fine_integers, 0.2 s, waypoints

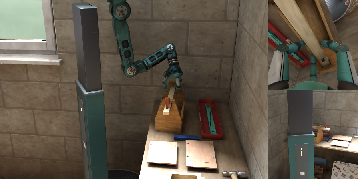R 370 -112 183, 1 0 -100, 8 100 0, 53, tips 0 -35 153, 30 17 152, -30 18 152. Base. Camera -508 -1660 921, 34 86 -38, 93 -38 -1
37002,-11216,18344,1252,31326,-11,5311,0,-3504,15253,2972,1716,15209,-3049,1760,15236,0,0,0

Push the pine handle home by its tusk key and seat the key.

37004,-11213,18330,1253,31330,-11,5192,0,-3491,15282,3017,1711,15203,-2963,1668,15236,6,0,0
